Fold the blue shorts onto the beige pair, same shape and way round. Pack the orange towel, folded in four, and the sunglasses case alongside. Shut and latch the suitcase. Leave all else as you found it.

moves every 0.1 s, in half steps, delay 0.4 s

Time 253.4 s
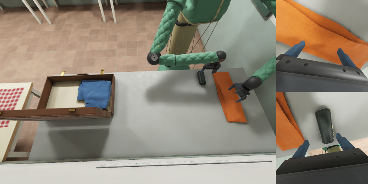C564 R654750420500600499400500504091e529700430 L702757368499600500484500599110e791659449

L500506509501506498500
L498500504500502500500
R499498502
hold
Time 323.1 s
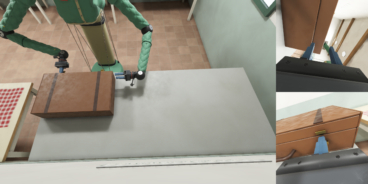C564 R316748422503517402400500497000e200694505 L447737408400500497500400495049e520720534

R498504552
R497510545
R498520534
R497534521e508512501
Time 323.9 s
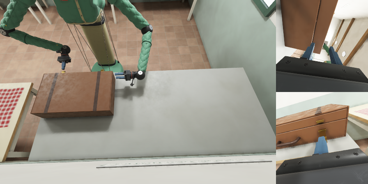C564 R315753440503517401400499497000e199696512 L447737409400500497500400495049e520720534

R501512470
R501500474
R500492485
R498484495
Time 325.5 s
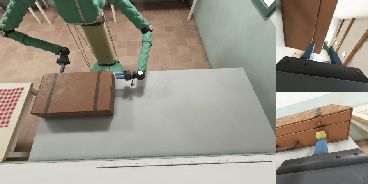C564 R315749431503517402400499497000e199694509 L447737408400500497500400495049e520720534

R499488484
R499490488
R500492491
R500494496e501498487
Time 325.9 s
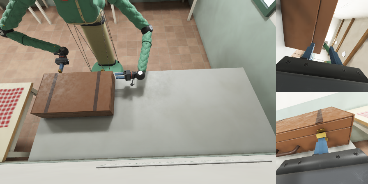C564 R315745427503517402400499497000e199693507 L447737408400500497500400495049e520720534

hold
hold
R499498502
hold
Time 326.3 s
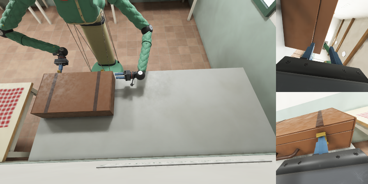C564 R315744425503517402400499497000e199692505 L447737409400500497500400495049e520720534

R500498500501500498500
R500498496
R499498493
R500498496
R500496496
R500496496
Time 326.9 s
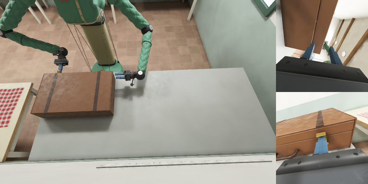C564 R316744424503518402400500497000e199692505 L447737409400500497500400495049e520720534

R500496496
R499496497
R499496497
R499498497
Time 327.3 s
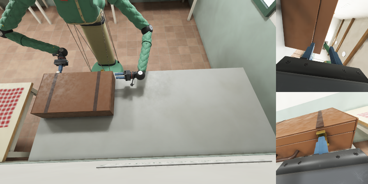C564 R316744423503518402400500497000e199692504 L447737408400500497500400495049e520720534

R499498497
R499498497
R500498496
R498498495
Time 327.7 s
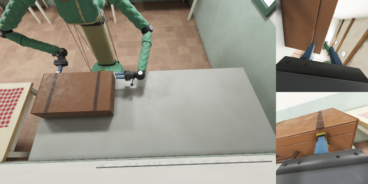C564 R316743422503518402400500497000e199692504 L447737408400500497500400495049e520720534

R499498493
hold
R499498502
hold
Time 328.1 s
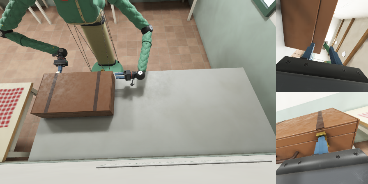C564 R316743422503518402400500497000e199692504 L447737409400500497500400495049e520720534

hold
hold
hold
hold
L500496509495498498500
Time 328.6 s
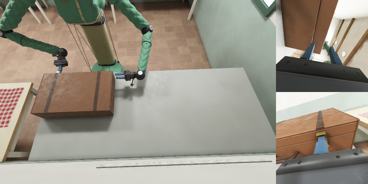C564 R316743422503518402400500497000e199692504 L447737408400500497500400495049e520720534

R499498502 L503496517492496494493
R498498504 L505494528484496491500
R499498508 L503496537479494488486
R499500511 L501496540476492485500
R499500511 L502498545473490483493
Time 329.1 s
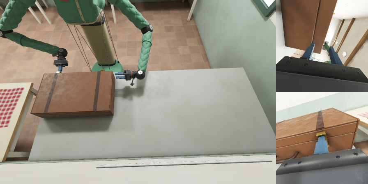C564 R316743422503518402400500497000e199692504 L448737410400502496498400498049e521719536

R498498510 L501498542473490483500
R497498512 L499502541473492483495
R499498513 L495504540473492483500
R500498513 L491506540473490483494
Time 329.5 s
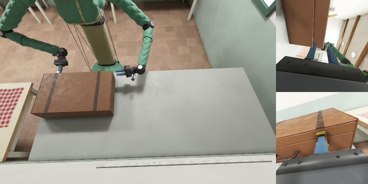C564 R316744423503518402400500497000e199692505 L448736418401511489487402516028e524716548

R500498515 L486508540473490483500e494494557
R499498517 L482512540473490483494
R498498519 L478514538473492483500
R497498516 L478514534473492483497
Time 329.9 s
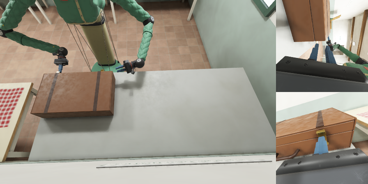C564 R316744425503518402400500497000e198693506 L448738427405521478473410534017e524714562

R497498516 L478516529473490483500
R499498517 L477516527472490485500
R500496515 L477514527473490483500
R498496514 L475516526473490483500
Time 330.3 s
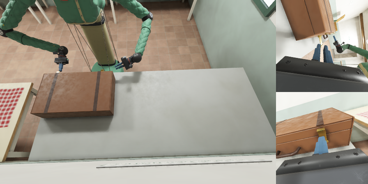C564 R315743429503518402400500497000e198692508 L443741435410527467459423550006e521714575

R499496513 L472518522473492483500
R500496513 L470520522473492483494
R500496513 L467522520473490483500
R500496513e499498497 L464522517473490483500
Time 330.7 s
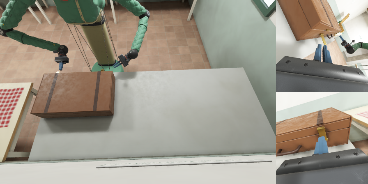C564 R315743432503518402400500497000e197692509 L439745440416530454446441560006e512717588

R500496513e499498497 L463524514473490483500
R500494513e499498502 L460526510473490483500
R499494517e498498504 L454528505473490483500
R499494517 L450530499473490483500
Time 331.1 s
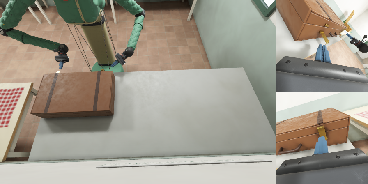C564 R315743435503518402400500497000e197692510 L431750444423529443436462567000e501721598

R500494520 L443532494474490484500
R502492521 L441530489476492485500
R501494518 L448524479484496491500
R500494513 L461514469493498497500
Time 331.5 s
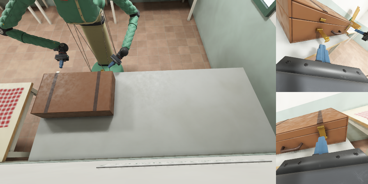C564 R315742438503518402400500497000e196692511 L421757445432525431427486567000e484727605

R503496508 L482502468
L496492476
R503496503 L502484490
L503478503
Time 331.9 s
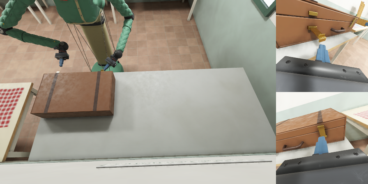C564 R315741441503518402400500497000e196691513 L409762440436521426424500565000e472734602

L503472508
L502468505
L502470501e493500501
L502470496
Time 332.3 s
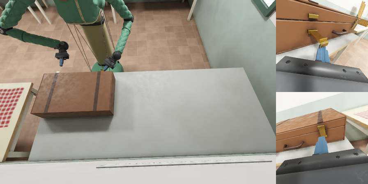C564 R315741442503518402400500497000e196692513 L409760437436521426424500565000e473735600

L501470494
L502470490
L503470488
L502474486
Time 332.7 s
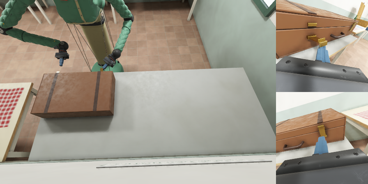C564 R315741442503518402400500497000e196691513 L409753437436521426424500565000e472734600

L503478484
L503480484
L501484483
L502486486
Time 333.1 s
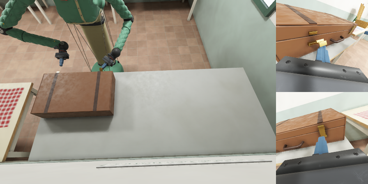C564 R315741442503518402400500497000e196691513 L409748434436521426424500565000e472736597

L501490487e487512485
L502492490e488512488
L502494495e493506490
Le498502495
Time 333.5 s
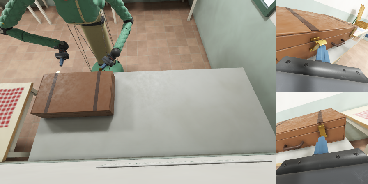C564 R315741442503518402400500497000e196691513 L409745430436521426424500565000e471738594

hold
L501500503
hold
hold
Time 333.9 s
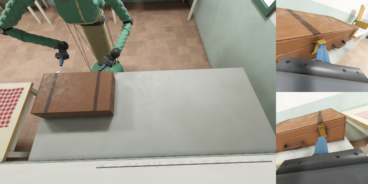C564 R315741442503518402400500497000e196691513 L409744428436521426424500565000e470739592

hold
R504496502
L504498502
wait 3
R500496504500500500510 L507498510500500500510
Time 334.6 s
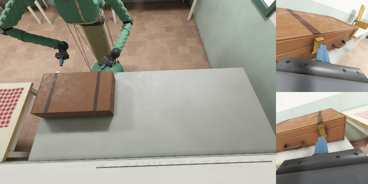C564 R315741442503518402400500497000e196692513 L409744428436521426424500565000e470739592

R497494507500500500519 L513496519500500500511
R493490510 L523492530
R490486513498500499532 L531488538500500500517
R484482515 L538486542
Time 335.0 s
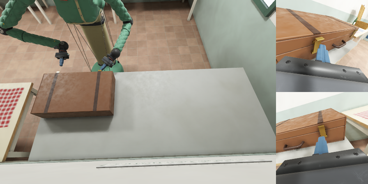C564 R315741442503518402400500497000e196691513 L410744429436521426424500565000e470738593

R480478515500500500518 L542482543499500502520
R476474513 L544478542e532464541
R472470514500500500518 L544474540498500499521
R470466513 L544470538
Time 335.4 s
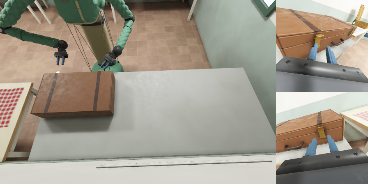C564 R312738444503517402400501497035e193688515 L416742436437522426424500565028e477732600

R473466512499500502518 L545468536500500500521
R473466512 L545466536
R474466510500500500515 L542466532499500502516
R476466509 L540464529
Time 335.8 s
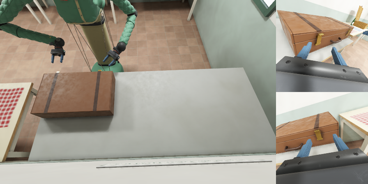C564 R306732447503517402400501497071e188680518 L425737445437521426424500565069e485724609

R481470507500502500506 L536468523500500500506
R487478505e489474499 L526472516
R492484503 L517480510
R497490503 L511490505
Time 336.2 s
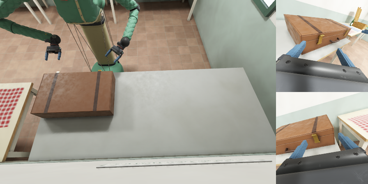C564 R300726449503518402400500497104e183670521 L434729452436521426424500565104e491715617

hold
hold
hold
hold
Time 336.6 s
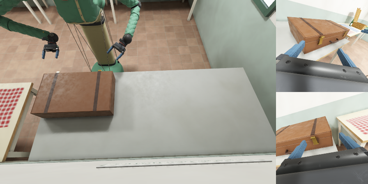C564 R298722449502518402400500498110e182666522 L438725454436521426424500565110e493711619

R502498501
hold
hold
hold
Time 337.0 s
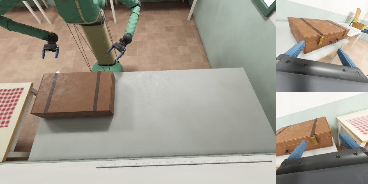C564 R297722449502518402400500498110e182666522 L438725454436521426424500565110e493711619

hold
hold
hold
hold
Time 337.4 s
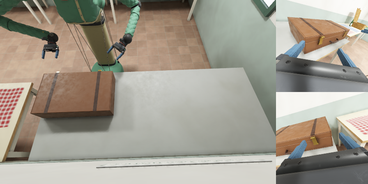C564 R297722449502518402400500498110e182666522 L438725454436521426424500565110e493711619

done
